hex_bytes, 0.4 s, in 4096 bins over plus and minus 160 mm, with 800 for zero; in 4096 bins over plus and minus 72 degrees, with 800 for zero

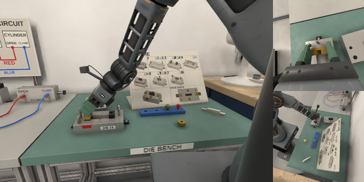R -180 201 447, -72 69 -9, -12 0 99, 46. Base. Camera 276, 0 30 95, 100 1 0

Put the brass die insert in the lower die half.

7CB7F88338008008009F1800800800
